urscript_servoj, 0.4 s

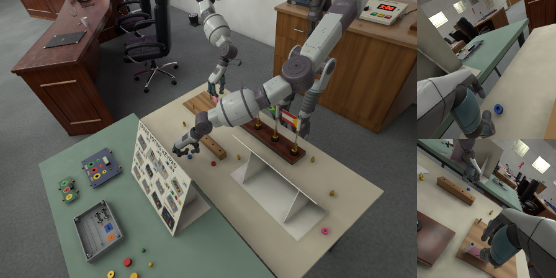R joints 77 60 -110 126 16 -64 93, 506 -213 112, 1 -1 -100, 100 -1 1, 17, tips 21 40 153, 34 76 154, 9 77 154. L joints 73 14 -88 45 71 -33 8, 895 22 51, 1 -1 -100, -88 48 -1, 20, tips 24 -30 133, 25 -87 135, 9 -54 93. Torso joints 565. Base. Camera 1160 815 1017, -31 -61 -73, -80 58 -14
servoj([1.3506, 1.0450, -1.9225, 2.2028, 0.2858, -1.1200, 1.6215]) # right
rq_move(219) # right
set_thumb([0.021, 0.040, 0.153]) # right
set_index([0.034, 0.076, 0.154]) # right
set_middle([0.009, 0.077, 0.154]) # right
servoj([1.2753, 0.2440, -1.5431, 0.7813, 1.2400, -0.5725, 0.1315]) # left
rq_move(211) # left
set_thumb([0.024, -0.030, 0.133]) # left
set_index([0.025, -0.087, 0.135]) # left
set_middle([0.009, -0.054, 0.093]) # left
set_torso([0.565])
set_base([0.000, 0.000, 0.0000])

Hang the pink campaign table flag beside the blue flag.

servoj([1.3468, 1.0437, -1.9227, 2.1952, 0.2824, -1.1112, 1.6188]) # right
set_thumb([0.021, 0.039, 0.153]) # right
rq_move(212) # left
set_thumb([0.024, -0.029, 0.133]) # left
set_index([0.025, -0.086, 0.135]) # left
set_base([0.000, 0.000, 0.0004])
